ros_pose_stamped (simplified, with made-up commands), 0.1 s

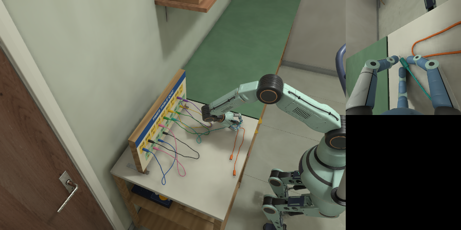R 418 -76 18, -54 -54 -64, 46 45 -77, 22, tips 0 -20 147, 16 8 146, -18 7 146. Base. Camera 259 963 1198, 33 -59 -73, -90 -43 -6
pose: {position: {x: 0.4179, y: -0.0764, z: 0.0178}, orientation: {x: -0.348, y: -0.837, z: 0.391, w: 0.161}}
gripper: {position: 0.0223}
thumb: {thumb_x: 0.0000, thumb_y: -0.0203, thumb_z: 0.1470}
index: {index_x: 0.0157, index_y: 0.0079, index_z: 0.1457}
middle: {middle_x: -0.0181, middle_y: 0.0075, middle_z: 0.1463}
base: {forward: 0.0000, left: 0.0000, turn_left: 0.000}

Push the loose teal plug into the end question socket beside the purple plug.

pose: {position: {x: 0.4169, y: -0.0762, z: 0.0159}, orientation: {x: -0.348, y: -0.837, z: 0.391, w: 0.163}}
gripper: {position: 0.0000}
thumb: {thumb_x: 0.0000, thumb_y: -0.0157, thumb_z: 0.1470}
index: {index_x: 0.0024, index_y: 0.0013, index_z: 0.1392}
middle: {middle_x: -0.0071, middle_y: 0.0035, middle_z: 0.1433}
